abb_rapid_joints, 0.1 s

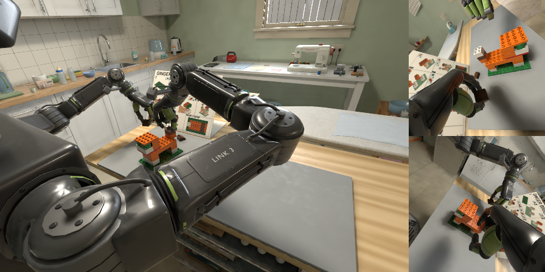R joints 92 26 -77 99 99 -67 -7, 436 30 169, -1 0 -100, 17 98 -1, 10, tips 18 29 106, 18 65 107, 7 44 74, -10 40 66, -21 39 60. L joints 66 45 -44 76 95 -87 -48, 545 252 111, 1 -2 -100, -30 95 -3, 25, tips 14 -25 124, 23 -65 126, 6 -65 125, -10 -43 56, -22 -42 51. Torso joints 373. Base. Camera 0 -407 490, 72 47 -51, 52 -86 -6
T_ROB_R: MoveAbsJ [91.8,26.5,-76.6,99.4,98.5,-67.3,-6.6], vmax, fine, tool0;
T_ROB_R: g_MoveTo 10.5;
T_ROB_R: Set_thumb [17.7,29.1,106.3];
T_ROB_R: Set_index [17.9,65.3,107.5];
T_ROB_R: Set_middle [6.7,43.9,73.6];
T_ROB_R: Set_ring [-9.7,40.2,66.2];
T_ROB_R: Set_little [-21.5,39.4,59.9];
T_ROB_L: MoveAbsJ [66.4,45.1,-43.9,76.3,95.2,-87.3,-47.7], vmax, fine, tool0;
T_ROB_L: g_MoveTo 25.1;
T_ROB_L: Set_thumb [13.6,-24.8,124.1];
T_ROB_L: Set_index [23.1,-64.5,125.6];
T_ROB_L: Set_middle [5.5,-65.2,125.2];
T_ROB_L: Set_ring [-9.9,-43.1,56.1];
T_ROB_L: Set_little [-21.7,-41.7,51.3];
Set_torso [373.5];
Set_base [0.0,0.0,0.0];

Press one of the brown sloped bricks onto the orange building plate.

T_ROB_R: MoveAbsJ [92.5,32.3,-76.1,97.8,103.4,-69.4,-14.1], vmax, fine, tool0;
T_ROB_R: g_MoveTo 10.3;
T_ROB_R: Set_thumb [17.8,29.2,106.8];
T_ROB_R: Set_index [18.0,65.2,108.1];
T_ROB_R: Set_middle [6.7,43.9,73.7];
T_ROB_R: Set_little [-21.3,39.5,59.9];
T_ROB_L: MoveAbsJ [64.9,48.9,-43.0,87.5,92.6,-83.0,-31.8], vmax, fine, tool0;
T_ROB_L: g_MoveTo 10.2;
T_ROB_L: Set_thumb [17.7,-62.8,108.1];
T_ROB_L: Set_index [20.7,-43.7,117.5];
T_ROB_L: Set_middle [5.3,-46.1,116.9];
T_ROB_L: Set_ring [-10.2,-42.6,55.6];
T_ROB_L: Set_little [-21.2,-41.3,51.7];
Set_torso [370.4];
Set_base [0.0,0.1,0.0];
